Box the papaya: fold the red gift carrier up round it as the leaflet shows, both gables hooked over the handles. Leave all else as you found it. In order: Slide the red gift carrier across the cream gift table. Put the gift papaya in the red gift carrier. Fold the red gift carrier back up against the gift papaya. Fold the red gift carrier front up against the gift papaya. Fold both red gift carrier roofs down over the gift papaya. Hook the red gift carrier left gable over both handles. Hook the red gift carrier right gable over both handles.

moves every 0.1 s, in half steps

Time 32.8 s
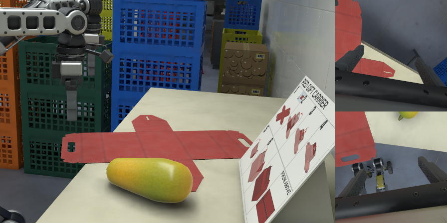C516 R446575497500600500521500402110e390523452 L439571604500600500479500598110e383527648

hold
R500494500 L500494500
R500482500e500482500 L500482500e500482500
R500466500e500464500 L500466500e500464500
R500452500e500454500 L500452500e500454500
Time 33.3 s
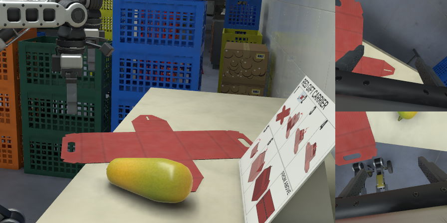C516 R446570497500600500521500402110e390519452 L439566604500600500479500598110e383523648

R500446500e499454502 L500446500e500454497
R500450500e499456502 L500450500e500456497
R500458500e500458500 L500458500e500458500
R500460500e500458500 L500460500e500458500
R500464500e501460498 L500464500e500460503
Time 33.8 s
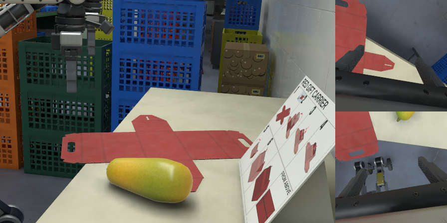C516 R446557497500600500521500402110e390507452 L439553604500600500479500598110e383512648

R500476500e503466497 L500476500e502466504
hold
hold
hold
hold
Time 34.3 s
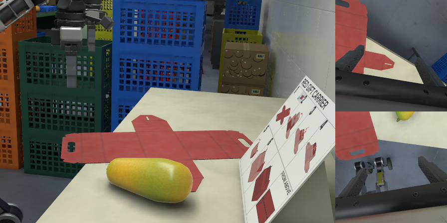C516 R446556496500600500521500402110e390503451 L439551604500600500479500598110e383507648

hold
hold
R500498497500502500500
R499494494501504498500
R499492489503506497500
R498490483502510494500
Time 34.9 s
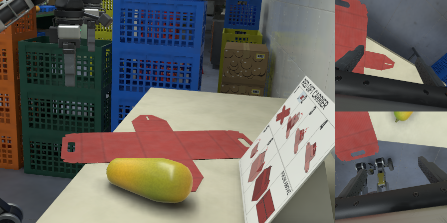C516 R446554495501600501518501402110e389503450 L439551604500600500479500598110e383507648

R499486479502512494500
R497482475505514494500e476502485
R497480472506518492500
R495480468506520492500
R493480464508522491500
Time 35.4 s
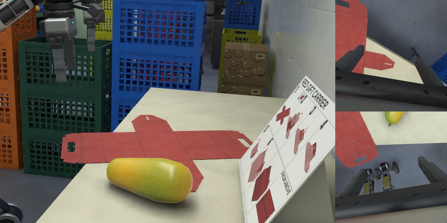C516 R445550488508600505504504400110e382506445 L439551604500600500479500598110e383507648

R493480464510524490500e463516475
R491480464510524490500
R489480466513524490500
R489482466515526491500e466534469
R489486466518526491500e466534472
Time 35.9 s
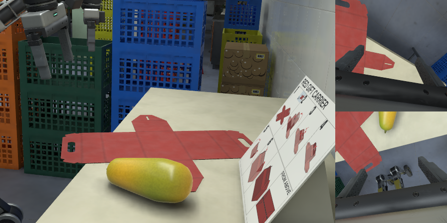C516 R443544478520597514480518404110e373513437 L439551604500600500479500598110e383508648

R490488468518524491500
R490492474519524492500
R492500478519522495500
R494508485523520498500e488556477
R496516492523516500500
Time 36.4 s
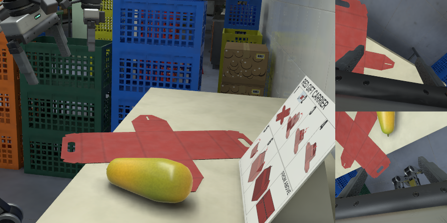C516 R440544472529591528463538415110e367526430 L439551604500600500479500598110e383507648

R498526499522512505500
R502536510521506509500e516562487 L500500500
R505542522520500511500e530566491
R507546536517496514500e539562496
R508546548514490514500e550550502
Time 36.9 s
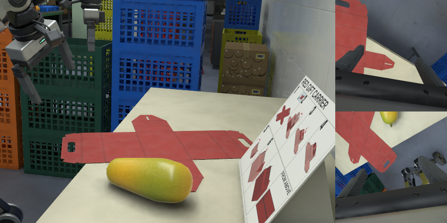C516 R441553476523588542457548424110e372542427 L439551604500600500479500598110e383507648

R507544558510486513500e555546509
R507536565506484512500e560538515 Le501500498
R504530568503484513500e565528519
R502522574497482510500e567514526 Le500500500
R500522572492480509500e565504527
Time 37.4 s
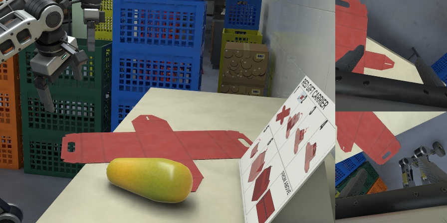C516 R443563495505588547464546419110e388551432 L439551604500600500479500598110e383507648

R497514567489480507500e560492531 Le500496500
R494512562487482507500e554484531 Le498498499
R493508556485484503500e549478532
R494506549482484500500e546472532 Le498498499
R493504543480486499500e540464533
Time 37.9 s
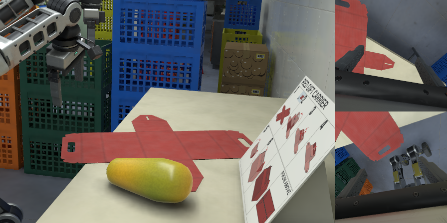C516 R441566510495594534476532408110e403546440 L439551604500600500479500598110e382507648

R494502536478488498500e536466532
R493500528478490498500e529466528
R494500521480492496500e523460529
R496500517480494496500e518462525
R497498513481496495500e515464525
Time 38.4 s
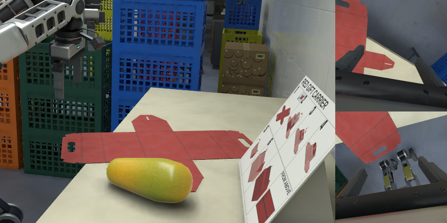C516 R440566517496599514484513402110e410536448 L439551604500600500479500598110e382507648

R498498509481498495500e511466522
R498498506484498495500e506468518
R497498503488498496500
R499498502490498497500
R500498500491500498500e502484510
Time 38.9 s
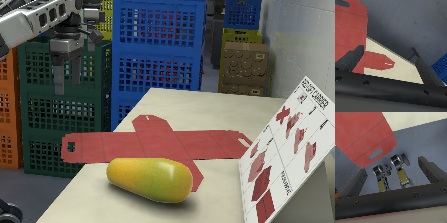C516 R439565518499600501486501401110e412530453 L439551604500600500479500598110e382507648

hold
R500500500498500499500
hold
hold
hold
B500500504
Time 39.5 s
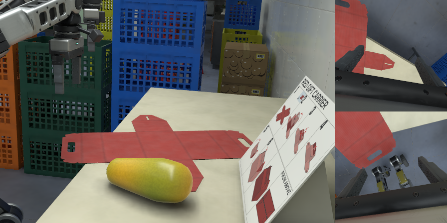C516 R439565518500600500486500401110e412528454 L439551604500600500479500598110e382507648

B500500515
B500500531
R500500503 L499500502 B500500547
B500500559
R500498503 L499500502 B500500567
